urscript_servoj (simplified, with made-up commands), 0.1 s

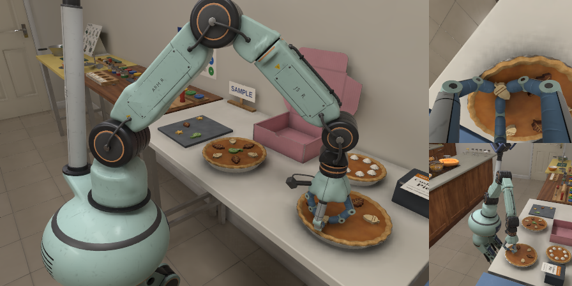R joints 51 30 99 10 45 -74, 303 -403 35, 0 -1 -100, 96 27 0, 23, tips 0 -20 132, 18 10 132, -17 9 132. Torso joints 238. Base. Camera -281 -710 564, 55 71 -45, 79 -62 -1
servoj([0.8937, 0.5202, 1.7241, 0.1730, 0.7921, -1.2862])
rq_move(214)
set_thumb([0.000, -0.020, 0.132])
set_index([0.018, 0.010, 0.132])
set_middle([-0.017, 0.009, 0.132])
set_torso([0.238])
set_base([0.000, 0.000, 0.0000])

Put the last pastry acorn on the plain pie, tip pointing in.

servoj([0.8917, 0.5278, 1.7248, 0.1703, 0.7789, -1.2816])
rq_move(212)
set_thumb([0.000, -0.021, 0.132])
set_index([0.019, 0.011, 0.132])
set_middle([-0.018, 0.010, 0.132])
